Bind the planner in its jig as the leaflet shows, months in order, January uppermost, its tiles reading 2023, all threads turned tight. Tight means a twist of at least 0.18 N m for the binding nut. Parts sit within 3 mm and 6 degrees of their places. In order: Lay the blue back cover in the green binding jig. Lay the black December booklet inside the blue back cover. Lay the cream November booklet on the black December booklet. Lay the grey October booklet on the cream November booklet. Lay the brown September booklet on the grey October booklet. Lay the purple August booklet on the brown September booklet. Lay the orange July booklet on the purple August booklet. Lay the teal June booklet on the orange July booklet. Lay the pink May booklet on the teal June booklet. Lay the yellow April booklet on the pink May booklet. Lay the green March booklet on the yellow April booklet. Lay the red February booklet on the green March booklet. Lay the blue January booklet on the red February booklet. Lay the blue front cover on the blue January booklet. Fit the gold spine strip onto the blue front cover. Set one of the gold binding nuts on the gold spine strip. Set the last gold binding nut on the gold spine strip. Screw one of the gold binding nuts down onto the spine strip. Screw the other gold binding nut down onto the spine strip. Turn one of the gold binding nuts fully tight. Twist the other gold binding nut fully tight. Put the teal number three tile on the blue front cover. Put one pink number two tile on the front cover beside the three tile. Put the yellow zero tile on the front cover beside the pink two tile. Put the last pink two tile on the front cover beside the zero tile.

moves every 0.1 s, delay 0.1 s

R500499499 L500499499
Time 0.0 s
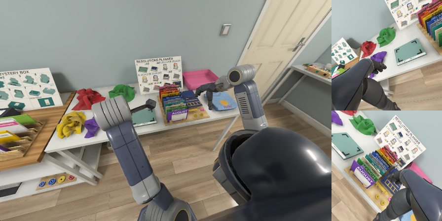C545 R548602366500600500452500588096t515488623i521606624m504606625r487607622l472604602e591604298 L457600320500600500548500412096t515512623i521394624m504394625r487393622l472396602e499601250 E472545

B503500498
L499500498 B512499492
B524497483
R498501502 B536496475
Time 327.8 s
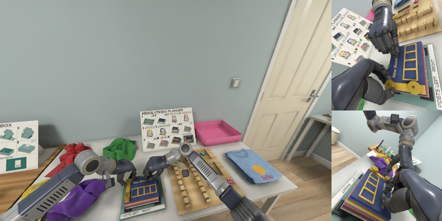C524 R476635341457590492412456481000t515539622i516559625m506544574r490540566l478539559e569624299 L451635339499600500424499435017t520469624i524436626m505439624r490460560l479460554e384602264 E488524

L502500500500551500500l500499498
Rt499473504 L502500499500551499500e519487532
Rt499473505 L501500499500533499500t495477491r499499498l500499499
hold
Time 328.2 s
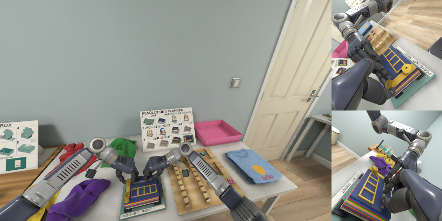C524 R476635341457590492412456482000t516539622i516559625m506544574r490540566l478539559e569624299 L451634339500600500400500501017t520469624i523436625m505439624r490459557l479459552e391597275 E488524

Rt498473505 Lt493477491r499499499l500499499
Rt498473504
Lt496482495i499511497m500506498
Lt498494498i500504499m500502499
Lt500501500i500499500m500499500l500501501
Rt498472504 Lt500502500i499497500m500498500
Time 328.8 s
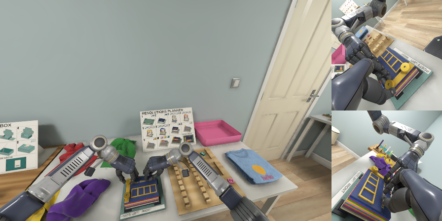C524 R476635341457590492412456481000t516540622i516559625m506544574r490540566l478539559e569624299 L451634339500600500400500505018t520470624i524436626m505439624r490458556l478458551e392596277 E488524

Lt500503500i499496500m500497500
Lt500503500i500495500m500496500
Lt500503500i500497500
Lt499502500m500497500r500501502l501500501
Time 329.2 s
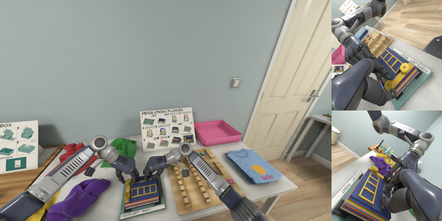C524 R476635341457590492412456481000t515539622i516559625m506544574r490540566l478539559e569624299 L452634338500600500400500505026t520474624i523431626m505435625r490458556l478459552e392596277 E488524

Rt499473505 L500500501500497500500t497501500m501497500r501503503l501502503
L499500501500484500500t496501500r500501506l501501503
L499500500500469500500t496501500r500501504l501502503
L499501499501462500500i501500500m501499501r500501503l501502503e483507474
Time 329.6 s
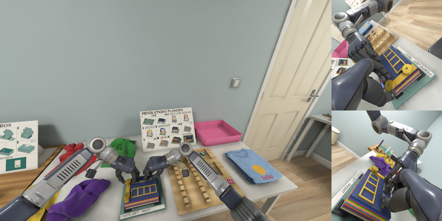C524 R476635341457590492412456482000t516540623i516559625m506544574r490540566l478539559e568624299 L451634339499600499402499480029t517475624i523431626m506431625r490460561l478460555e389599272 E488524

L499500500501462500500r500500502l501501503
Rt498472504 L500500500500469499500r500500502l500500502
L501500500500478499500t499496500i500505500m500504500r500499503l500499503
Rt498472504 L500500500500488500500t499490500i500506500m500506500
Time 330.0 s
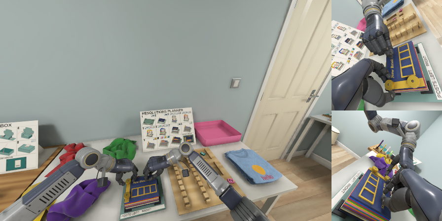C524 R476635341457590492412456481000t515540623i516559625m506544574r490540566l478539559e569624299 L451635339500600500419500441030t516476624i524431626m507431626r490460564l479461558e385600266 E488524

Rt498471504 Li500506500
Lt500501500i500506500m500506500r500500501
Rt498470503 Lt500498499i500502499m500501499
Lt501485496i499507498m499506497r500500499l500500499
Lt503472490i498512495m499511494r500500497l500500497
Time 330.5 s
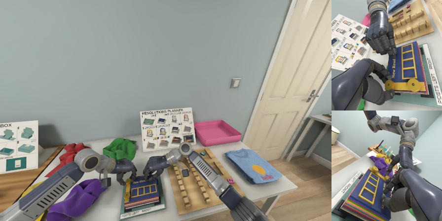C524 R476635341457590492412456481000t515539623i516559625m506544574r490540566l478539559e568624299 L451634339500600500424500436021t515473625i524437626m506437626r490460566l479461560e384601264 E488524

Rt498470504 Lt504464485i497517494m499515493l501500497
Lr500500497
Rt499472504 Lt503467486r500500497l501499497
hold
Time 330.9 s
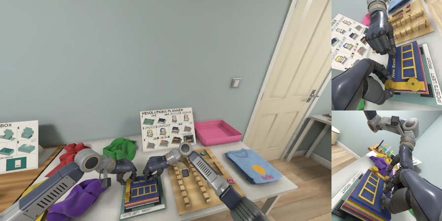C524 R476635341457590492412456481000t515538622i516559625m506544574r490540566l478539559e569624299 L451635339500600500424500436017t515469624i525437625m506438624r490460563l479461557e384601264 E488524

Rt499473505 Lt503468486m500513494r500500497
Rt499474505 L500500501500501500500t503469487m500512495r500500497l500500498
L500500501500508500500
L501500500500515500500t502471488i497516494r500499497l500500498
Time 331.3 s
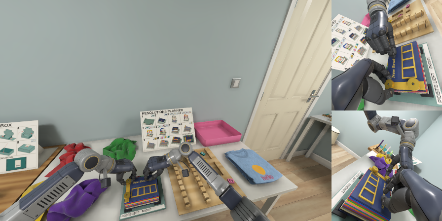C524 R476635341457590492412456481000t515539623i516559625m506544574r490540566l478539559e569624300 L451635339500600500422500437017t516469624i525437625m506438624r490460559l479460554e384601264 E488524

L501500500500518500500m500511495l500499498
L501500500500519500500t500472489m500510496e504495510
L501500500500518500500i497516494m500509496r500499499
L502500499500516500500
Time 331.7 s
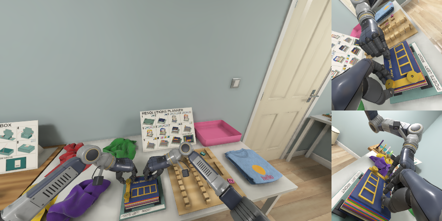C524 R476635341457590492412456482000t516540623i516559625m506544574r490540566l478539559e569624299 L451634339500600500408500460016t516469624i525436626m506440624r490459557l479459552e386600267 E488524

L502500498500510500500t500473489m500507497r499498499l500499499
Lm500506497
Lt499474490
hold
L500500500500500500500t499473489
Rt498472504
hold
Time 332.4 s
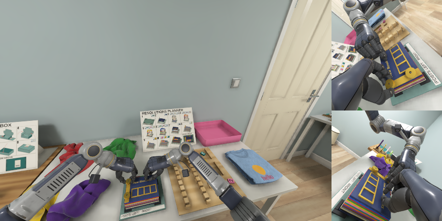C524 R476635341457590492412456481000t516539623i516559625m506544574r490540566l478539559e569624299 L451634339500600501405500470016t516469624i525436626m505440624r490457556l478458551e387599270 E488524

hold
L500500500
hold
Lt498474490m501506498
hold
Lt498475490
Lt499488497i498508498m500503499
Lt501500500i499500500m499500500
Lt500502500i500498500m499499500
Lt500502500i500497500m500497500
Rt498473504 Lt500503500i500497500m500496500
Lt500505500i500496500m501493500r500501502l500501502
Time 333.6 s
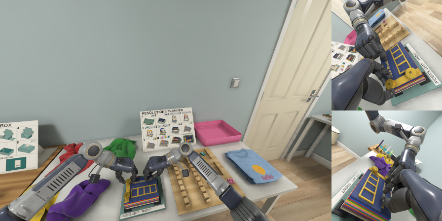C524 R476635341457590492412456481000t516539622i516559625m506544574r490540566l478539559e569624299 L451634339500600501405500470021t516472624i525433626m505438625r490457556l478458551e387599270 E488524

Lt499504499i500498499m501494500r500501504l500501503
Lt499503500r501503505l501502506
Lt499501500i499500500r500501506l500501504
Li499500500
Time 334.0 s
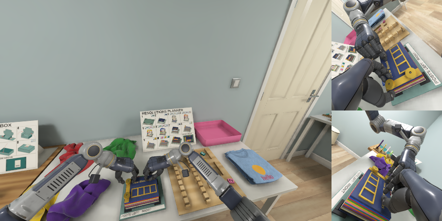C524 R476635341457590492412456481000t515540622i516559625m506544574r490540566l478539559e568624299 L451634339500600501404500470030t516476624i524430625m506431625r490459559l478459554e387599270 E488524

Lr500500504l500500502
Lt500499500r500500502
Lr500500502l501500502
Rt498474505
Lr500500501
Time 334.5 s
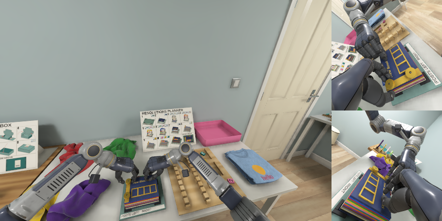C524 R476635341457590492412456481000t515540622i516559625m506544574r490540566l478539559e568624299 L451634339500600501404500470030t515476624i524430625m506431625r490460565l478460558e387599270 E488524

L501495499499494500500l500501501
L502487496499485500500
Rt498473504 L503486488500476500500
Rt498472504 L504491477500469500500
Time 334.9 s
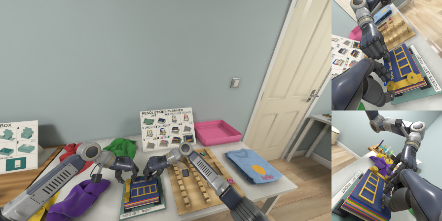C524 R476635341457590492412456482000t516540623i516559625m506544574r490540566l478539559e568624299 L452631338499600500410499456030t515476624i524430625m506431625r490460566l478461559e386598268 E488524

Rt498471504 L506497470500466500500l501500500e486502474
L507501468500466500500e490502479
Rt498471504 L506505475500470499500e497506487
L504509487500476499500e502509495
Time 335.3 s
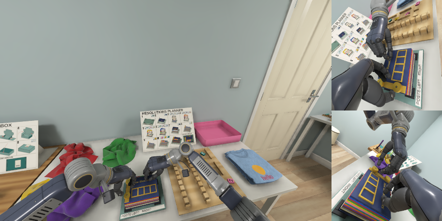C524 R476635341457590492412456481000t515539623i516559625m506544574r490540566l478539559e569624300 L454630325499600500442500418030t515476624i524430625m506431625r490460566l479461559e380599258 E488524

Rt498471504 L501511496500483500500
Rt498470504 L500510499500489500500t500499500
L500506500500494500500t500491500i500508500m500508500
L500503500t500497499i500501500m500501500
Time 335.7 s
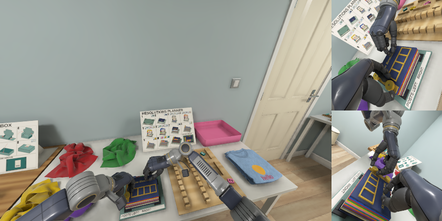C524 R476635341457590492412456481000t515539623i516559625m506544574r490540566l478539559e568624300 L455634323500600501463500407029t515475624i524430625m506431625r490460566l479461559e381603257 E488524

Rt498469503 L500501500499499500500t501489497i500505499m500504499r500500498l500500499
Lt502482494i499506498m500506497r500500497l500500497
Lt502476492i499510497m500509496l501500497
Rt498469504 Lr500500497
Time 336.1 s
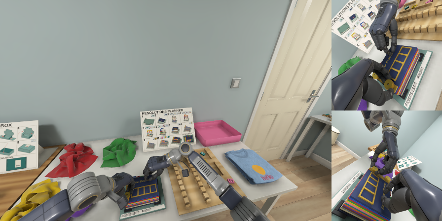C524 R476635341457590492412456481000t515538622i516559625m506544574r490540566l478539559e569624300 L455635323500600500465500406019t515470623i524435625m506436624r490460564l479461557e382604257 E488524

Lt503477492i499510497m499509497r500500497l501499498
Rt499470504 Ll500500498
Rt499471504 L501500501500513500500i498510497r500500497l500500498e493488498
L501500501500531500500l500500498
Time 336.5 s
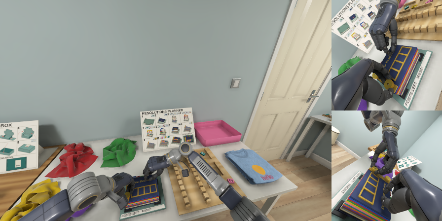C524 R476635341457590492412456481000t515538622i516559625m506544574r490540566l478539559e569624300 L455635323500600500462500408018t515469624i524437624m505436624r490460561l479461555e382604257 E488524

Rt499472504 L500500502500542500500r500499497l500499498
L501500502500546499500
Rt499473504 L501500502500546499500
L501500501500549499500t499477491r500499498l500499499
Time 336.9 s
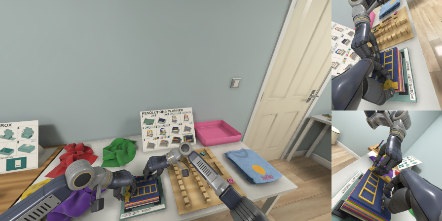C524 R476635341457590492412456481000t515538622i516559625m506544574r490540566l478539559e569624300 L455635323499600499415499448017t518469624i523436624m505438624r490459558l479460553e379598257 E488524

Rt499474504 L502500501500551500500e515493532
Rt499474505 L502499501500536499500
Rt499475505 L502499500500515499500r499499499l500499499
Rt499475505
